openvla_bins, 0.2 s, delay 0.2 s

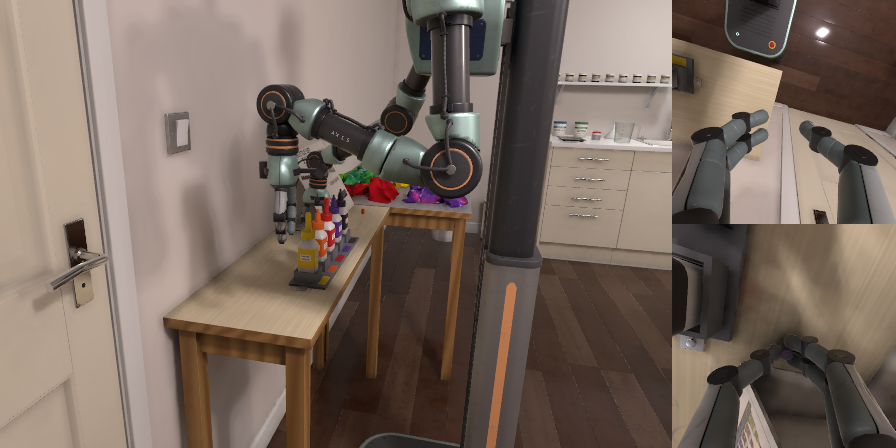R -76 19 1657, -10 96 28, -99 -7 -13, 3, tips 0 -11 145, 12 8 147, -12 9 147. L -100 13 931, -2 96 28, -2 28 -96, 34, tips 0 26 145, 12 -25 146, -12 -25 146. Base. Camera 513, 2 -96 -28

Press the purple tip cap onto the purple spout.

127 101 111 128 118 125 0 128 128 128 128 128 128 128 128 128 128 128 128 128 128 128 69 128 128 128 128 128 128 128 128 128 128 128 128
